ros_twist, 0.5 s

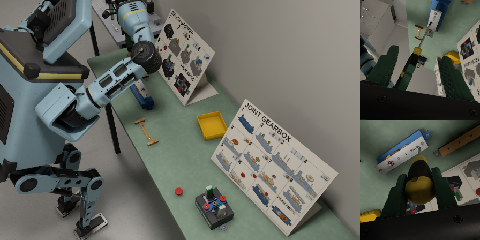R 478 -54 275, 1 1 -100, 55 83 1, 32. L 554 119 289, -41 -62 -67, 91 -34 -24, 58. Base. Camera -233 -1180 1184, 45 50 -74, 74 -67 0

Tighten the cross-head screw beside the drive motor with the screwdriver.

right_twist: {linear: {x: 0.006, y: 0.028, z: -0.001}, angular: {x: -0.01, y: -0.01, z: 0.65}}
right_gripper: {position: 0.000}
left_twist: {linear: {x: 0.000, y: 0.000, z: 0.000}, angular: {x: 0.00, y: 0.00, z: 0.00}}
left_gripper: {position: 0.058}
cmd_vel: {linear: {x: 0.000, y: 0.000}, angular: {z: 0.000}}
